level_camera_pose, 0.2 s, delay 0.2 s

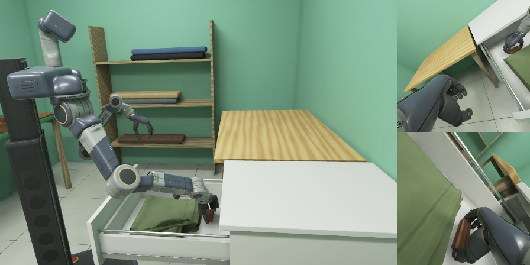R 15 726 1041, 19 98 -1, 17 -2 99, 70, tips 15 7 124, 21 91 126, 4 92 126, -12 86 122, -27 88 109. L -314 444 1367, 5 100 1, -99 5 -15, 31, tips 15 -24 124, 21 -70 125, 4 -70 125, -13 -71 122, -28 -73 109. Base. Camera 747, -1 30 95, 100 4 0
R504682510519598499517498599070t500500500i500500500m500500500r500500500l500500500 L421611592505600501401505485031t500500500i500500500m500500500r500500500l500500500 B500500500

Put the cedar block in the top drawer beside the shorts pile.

R504682510519598498517499598055t502524498i500485500m500492500r500501500 Lm501499500
